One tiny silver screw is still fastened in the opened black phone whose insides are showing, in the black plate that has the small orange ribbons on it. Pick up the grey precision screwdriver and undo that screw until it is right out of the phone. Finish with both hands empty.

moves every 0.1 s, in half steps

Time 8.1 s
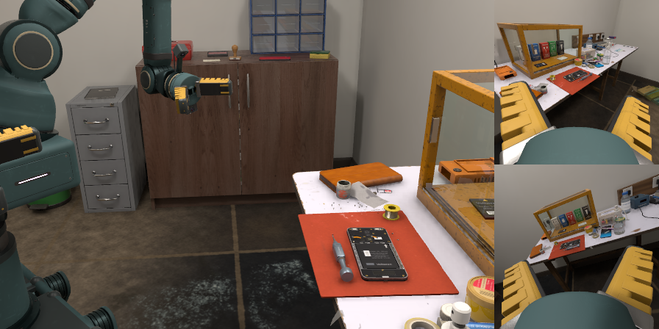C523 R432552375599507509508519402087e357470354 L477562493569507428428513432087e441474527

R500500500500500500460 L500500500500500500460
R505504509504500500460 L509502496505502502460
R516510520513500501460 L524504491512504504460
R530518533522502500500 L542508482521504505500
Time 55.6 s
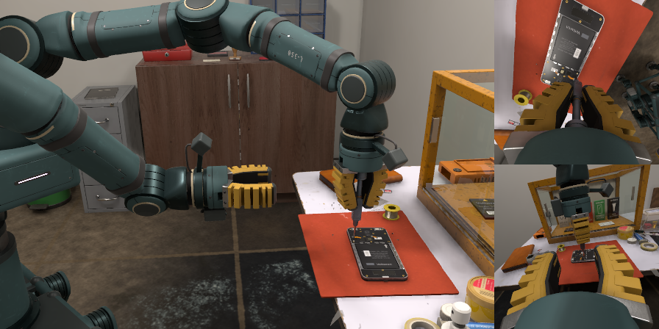C523 R505582423600500507507501400046e413521380 L544590423500600499401500489008e479521475

L497500499500622500500
L498500501500624500500
L498500501500624500500
L497500499500622500500
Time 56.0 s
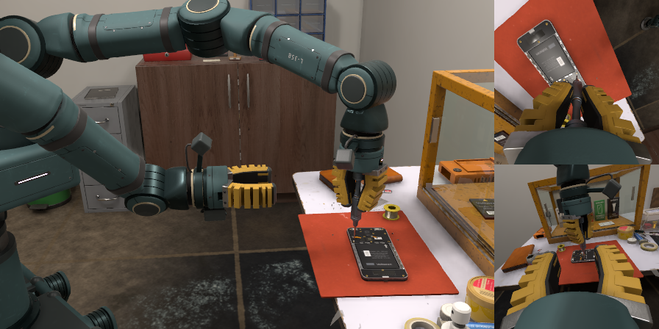C523 R505582423600500507507501400046e413522380 L543590423499600499429500571008e480524476

L498500501500620500500
L500500500500620500500
L501500502500620500500
L498500501500616500500
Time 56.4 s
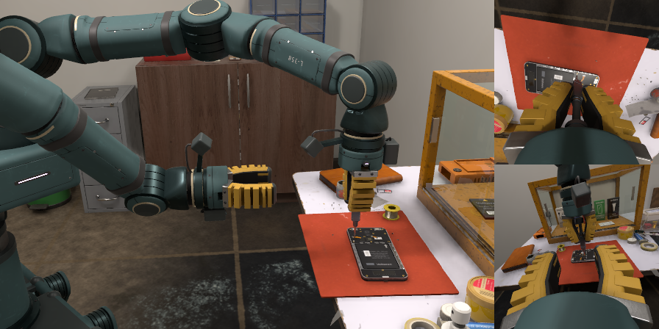C523 R505582423600500507507501400046e413522380 L543590423499600500509500600008e480525476

L499500503500598500500
L500500500500572500500
L500500500500538500500
hold
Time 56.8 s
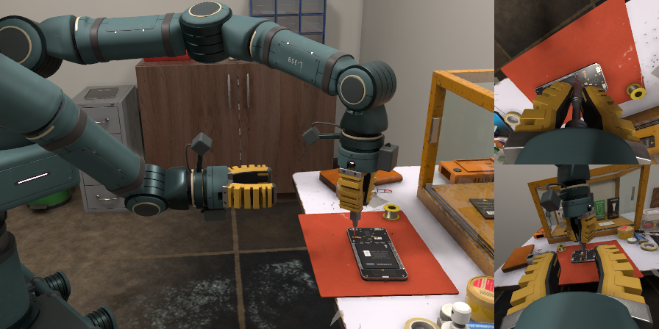C523 R505582423600500507507501400046e413522380 L543590424499600500559500581008e480526477

L500498500500502500500
hold
L500500500
hold
L500506500
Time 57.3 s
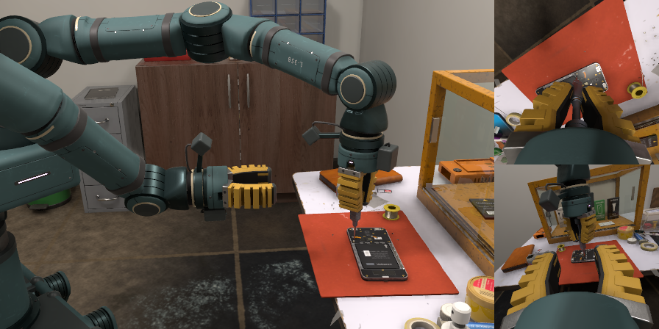C523 R505582423600500507507501400046e413522380 L543590424499600500559500580008e480526477

L500510500500498500500
L500508500500484500500
L500502500500462500500
L500502500500428500500
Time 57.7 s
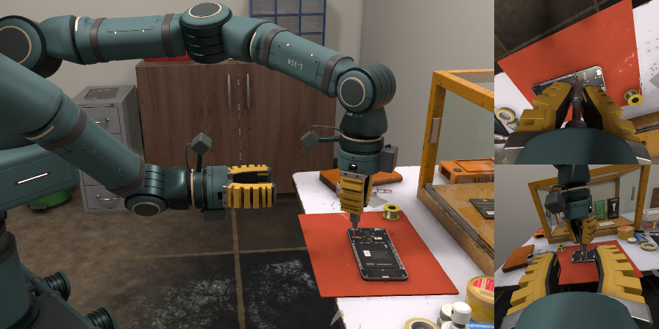C523 R505582423600500507507501400046e413522380 L543591424499600500543500590008e480527477

L502502499500398500500
L502502499501384502500
L502502499501380502500
L502502499500380500500
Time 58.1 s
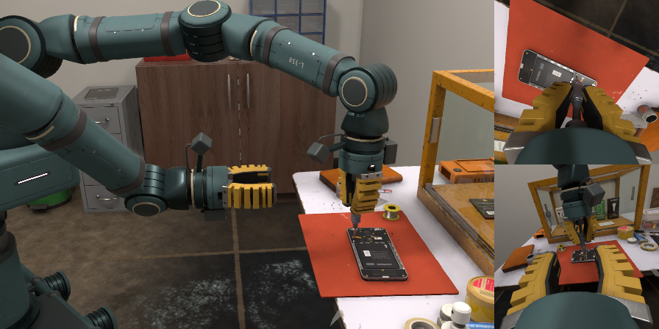C523 R505582423600500507507501400046e413522380 L543591423498600499463500593008e480526476

L502502499500378500500
L502502499502378499500
L502502499500382500500
L502502499500382500500
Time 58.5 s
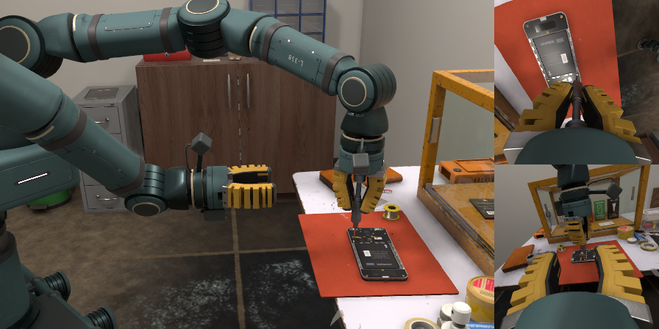C523 R505582423600500507507501400046e413522380 L544591423500600498405500530009e480524476

L503502501500382500500
L503502501500380500500
L501502502500380500500e497482493
L501502502500380500500
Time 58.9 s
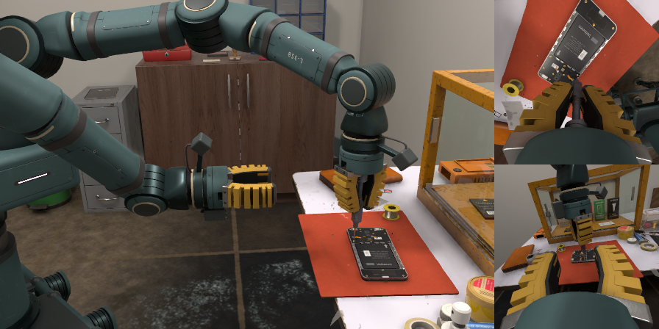C523 R505582423600500507507501400046e413522380 L544591424501600499415500447009e479521475

L500502500500380500500
L501502502500380500500
L499502503500378500500
L498502501500380500500
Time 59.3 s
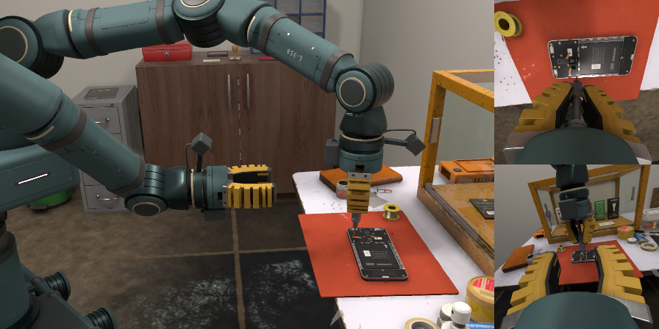C523 R505582423600500507507501400046e413522380 L544591424502600500486500401009e479518473

L498502501500382500500
L498502501500380500500
L500502500500382500500
L500502500500382500500
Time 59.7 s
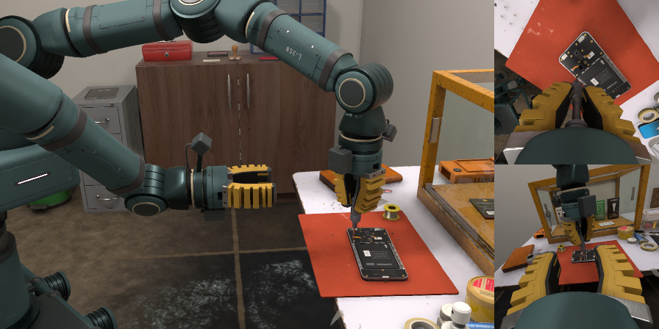C523 R505582423600500507507501400046e413522380 L543591424501600501567500425009e478515471

L500502500500378500500
L497502499500380500500
L497502499500378500500
L499502498500378500500
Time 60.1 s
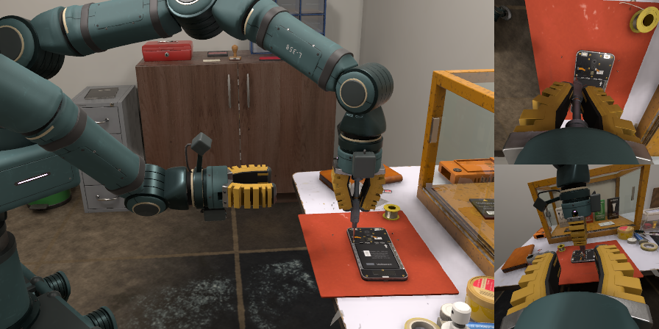C523 R505582423600500507507501400046e413522380 L543591424500600502600500504009e477514468

L499502498500384500500
L499502498500406500500
L499500498500430500500
L500496500500460500500
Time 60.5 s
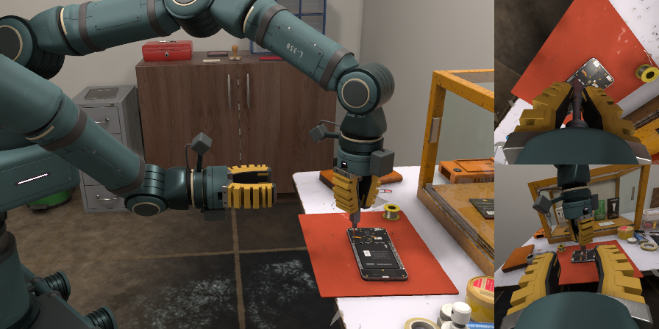C523 R505582423600500507507501400046e413522380 L543591424499600501579500561009e476513465

L500492500
L500488500
L500488500
hold
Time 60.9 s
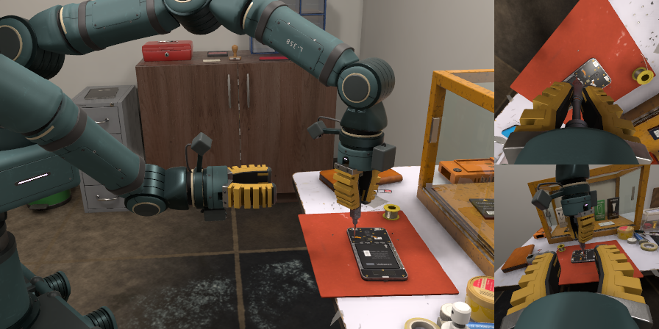C523 R505582423600500507507501400046e413522380 L543589424499600501578500563008e476511466

hold
hold
L490488497513524501500
L478478493529548504500
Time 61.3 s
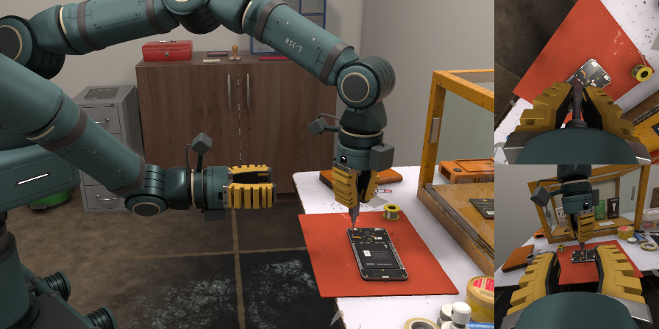C523 R505582423600500507507501400046e413522380 L542588424499600507584497554008e476511465

L457490484540564510500
L444516483546570514500
L455536489543564516500
L472540494534552517500
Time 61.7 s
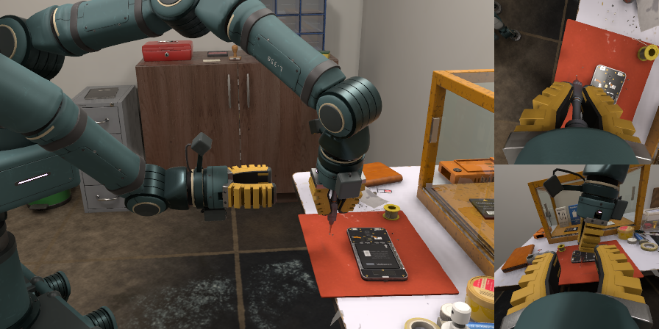C523 R505582423600500507507501400046e413522380 L532591421500593537600497508008e473511454

L490532495517528511500
L497524493501510504500
L500516489492500501500
L499516485489498500500
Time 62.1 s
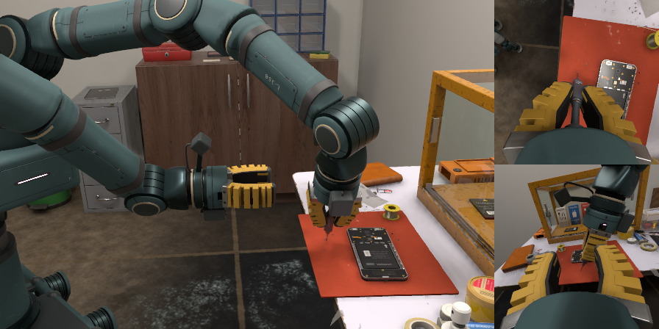C523 R505582423600500507507501400046e413522380 L532596419500592539600500500009e473516450

L501518485487500499500
L500520483483500500500
L499522485482500503500
L498524488482498503500
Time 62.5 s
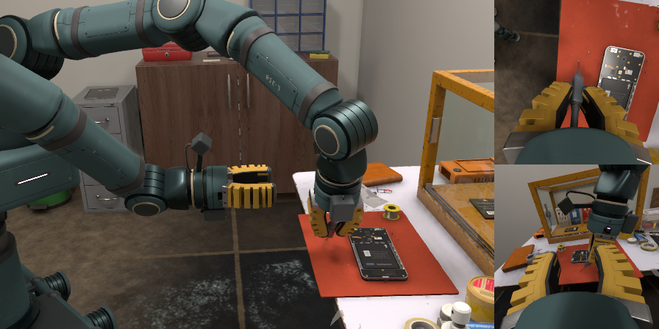C523 R505582423600500507507501400046e413522380 L532598415501596529600499499011e474517452

L498526490479498502500
L499528492477498502500
L498530494477498502500
L498530494477498502500
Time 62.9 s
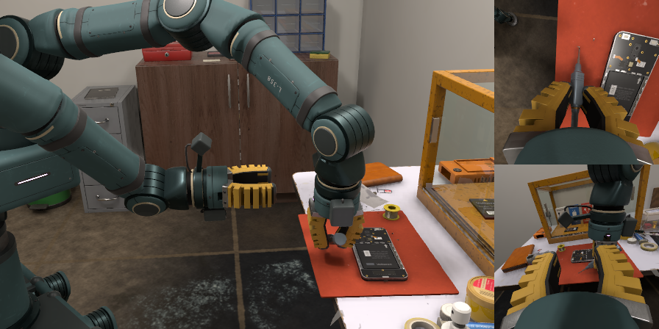C523 R505582423600500507507501400046e413522380 L532603413501599515600500500013e475517456

L499530496477498500500
L499530498477498500500
L498526501481498501500
L498516501487500501500
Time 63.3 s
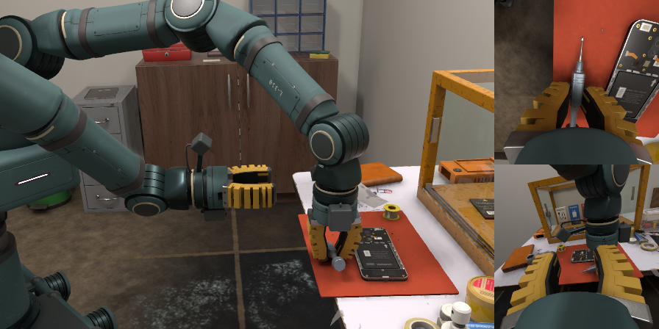C523 R505582423600500507507501400046e413522380 L532608412500600502600500500012e477518461

L500506500494500500500
hold
hold
L500500500500500500522
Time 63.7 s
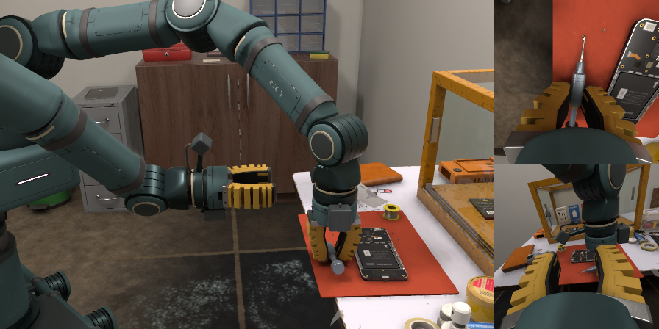C523 R505582423600500507507501400046e413522380 L532608412500600500600500500011e477519462

hold
hold
hold
hold
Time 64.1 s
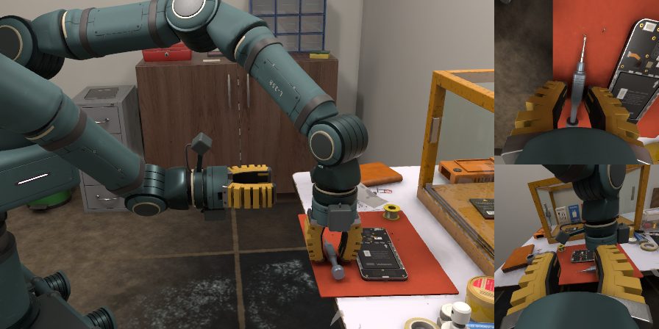C523 R505582423600500507507501400046e413522380 L532608412500600500600500500030e477519462

hold
R498500501 L500498500
R491500499 L500484500
R480500499 L500464500e494470500
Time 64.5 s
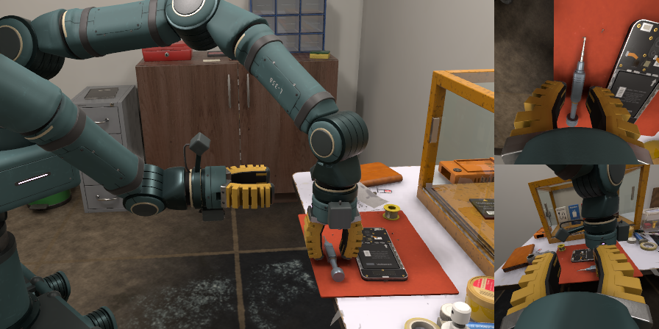C523 R504582423600500507507501400046e413521380 L532606412500600500600500500030e477518463

R469500497 L496446501496506495500
R463500497 L493436503494516490500
R459500499 L483428511494522483500
R459500499 L472424515492524479500
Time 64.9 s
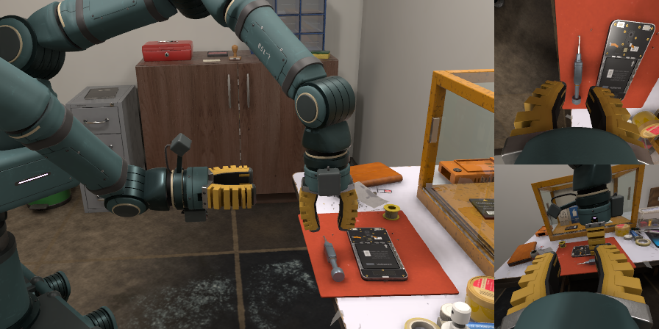C523 R496582423600500507507501400046e411519377 L529592413509599496599490489030e474504467

R456500498 L460424520494526479500
R458500497 L455432522494526479500
R464500497 L455446522496526478500
R471500498 L460458520496526478500
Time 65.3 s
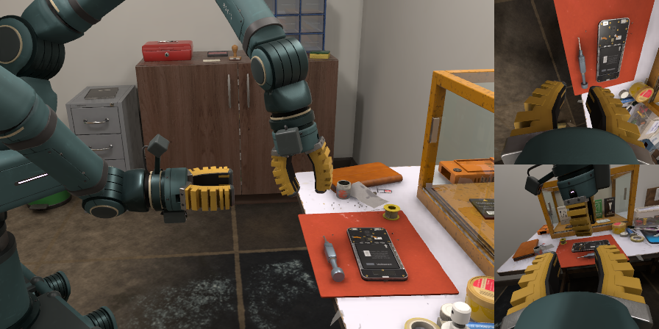C523 R488582422600500507507501400046e409517374 L520579418524596489592474471030e466485476

R478500500 L469472514497522482500
R487500499 L478482510499516485500
R494500500 L489492504500510494500
hold
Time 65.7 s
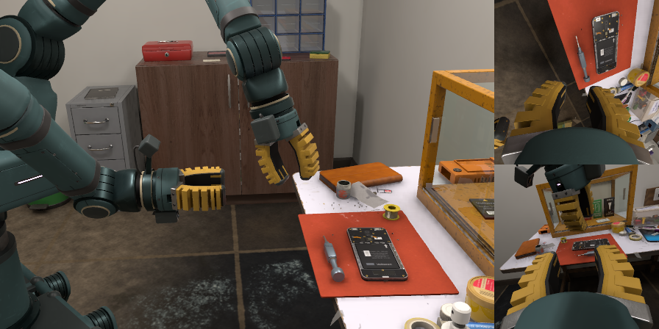C523 R485582422600500507507501400046e409517373 L516575419531594485586466462030e461477479

L501500502500500500500
hold
hold
hold
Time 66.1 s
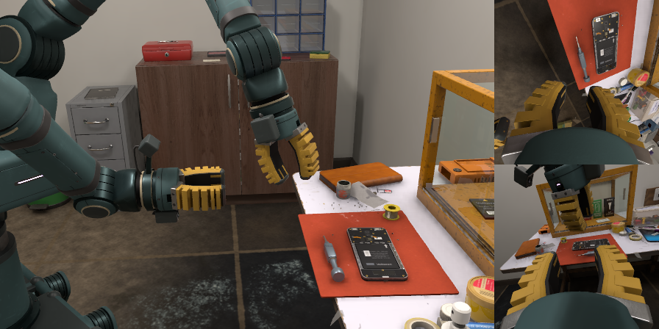C523 R485582422600500507507501400046e409517373 L516575420531594485586466462030e461477479

hold
hold
hold
hold
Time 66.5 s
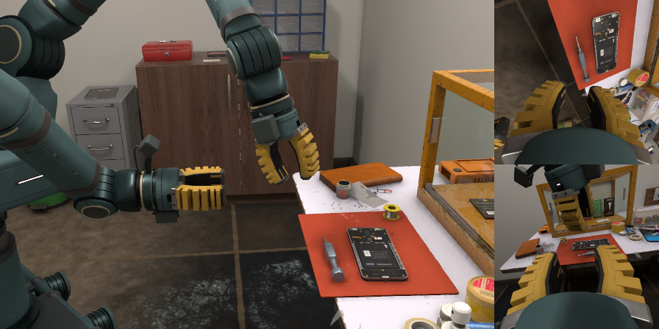C523 R485582422600500507507501400046e409517373 L516575420531594485586466462030e461477479

hold
hold
hold
hold
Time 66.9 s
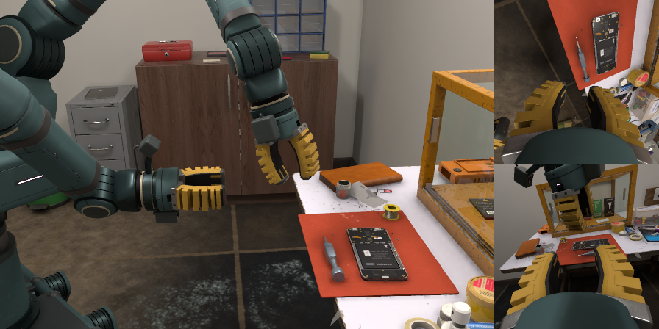C523 R485582422600500507507501400046e409517373 L516575420531594485586466462030e461477479

done
